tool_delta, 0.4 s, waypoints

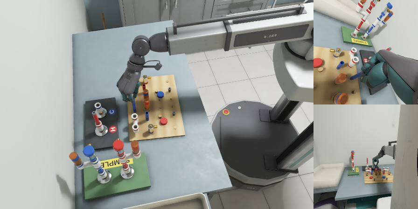R -115 868 605, 1 100 2, -54 2 -84, 9, tips 15 35 122, 23 60 122, 6 59 123, -8 29 67, -18 31 59. Base. Camera 1803, -1 84 55, 100 2 0

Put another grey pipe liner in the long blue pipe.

R500500514498501501512t500493500i500506501m500508500r500501503l501500503
